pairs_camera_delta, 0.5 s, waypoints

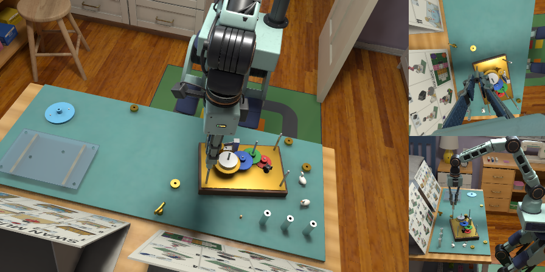R 17 38 724, -9 61 78, 1 -79 62, 14. Base. Camera 772, 9 -61 -79

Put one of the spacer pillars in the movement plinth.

position x=-2 y=+14 z=+19 rotation rx=-0.4 ry=-0.1 rz=+0.0 grip=-14 | base forward=+0 left=+0 turn_left=+0.0
